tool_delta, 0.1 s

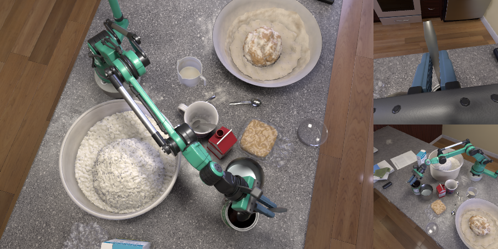R 192 753 18, 79 47 -40, -35 -20 -92, 10. Camera 959, 0 96 29, 100 0 0

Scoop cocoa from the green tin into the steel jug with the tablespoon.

R482499504509509504490
